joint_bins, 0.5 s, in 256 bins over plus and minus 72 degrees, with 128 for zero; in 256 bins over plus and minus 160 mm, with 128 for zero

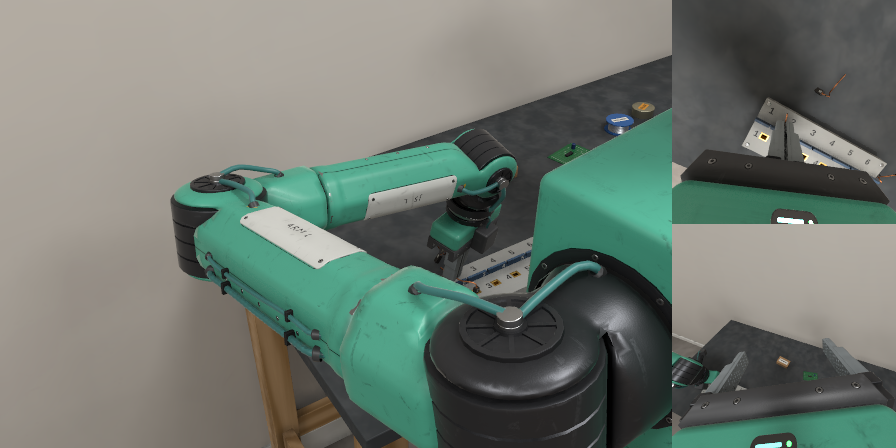R joints 31 69 29 134 -98 95 14, 441 -420 1337, 87 17 -47, 29 -93 21, 110. L joints 80 5 -99 100 -112 85 109, 477 -95 897, 17 4 -98, 20 -98 0, 2. Torso joints 676. Camera -109 493 1601, 67 -44 -59, -58 -81 -6

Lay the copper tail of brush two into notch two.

128 128 128 128 128 128 128 255 129 126 127 125 129 121 98 11 128
